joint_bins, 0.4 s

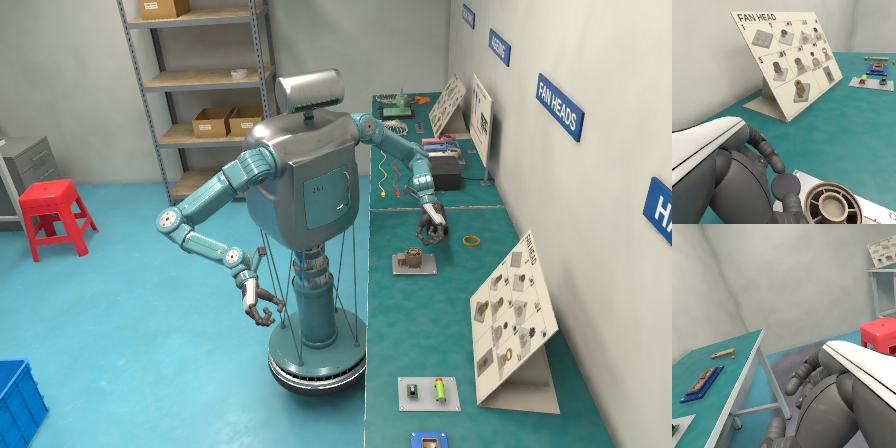R joints -35 56 26 124 4 -35 131, 459 -463 148, 78 38 -50, 44 -90 0, 17, tips 17 24 106, 17 69 107, 7 44 74. L joints 21 54 -34 125 38 -49 69, 452 163 85, 4 -59 -81, -100 -6 0, 14, tips 17 -26 107, 18 -66 108, 6 -44 63. Torso joints 283. Base. Camera 1395 -1030 1045, -66 56 -50, 67 74 -7

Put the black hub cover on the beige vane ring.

128 128 128 128 128 128 128 45 128 128 128 128 128 128 128 128 128 125 116 125 136 111 116 136 0 128 128 128 128 128 128 128 128 128 128 128 128 128
